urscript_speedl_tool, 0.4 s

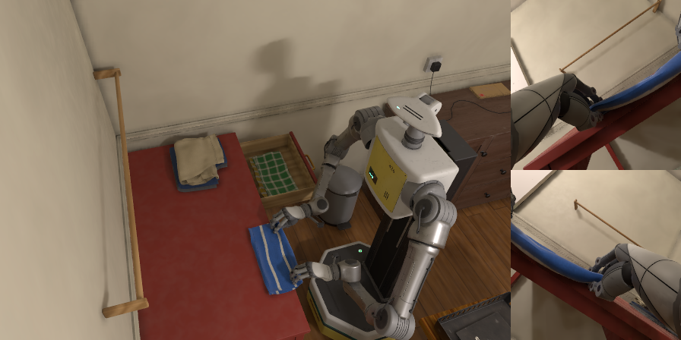R 96 1517 1032, -75 57 -34, -52 -82 -23, 0, tips 18 45 133, 32 59 135, 7 63 136, -12 57 131. L 165 1517 798, -81 57 -12, 57 82 8, 0, tips 18 -45 133, 30 -59 135, 7 -63 135, -11 -58 132. Base. Camera 2328, 0 74 68, 100 0 0

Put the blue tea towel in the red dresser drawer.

speedl(in_tool([-0.001, 0.007, -0.003, 0.00, 0.00, 0.00]), a=5) # right
rq_move(255) # right
set_thumb([0.000, 0.000, 0.000]) # right
set_index([0.000, 0.000, 0.000]) # right
set_middle([0.000, 0.000, 0.000]) # right
set_ring([0.000, 0.000, 0.000]) # right
speedl(in_tool([-0.002, -0.006, -0.003, -0.01, -0.01, 0.00]), a=5) # left
rq_move(255) # left
set_thumb([0.000, -0.003, -0.002]) # left
set_index([0.000, 0.000, 0.000]) # left
set_middle([-0.001, 0.004, 0.000]) # left
set_ring([0.000, 0.000, 0.000]) # left
set_base([0.000, 0.000, 0.000])
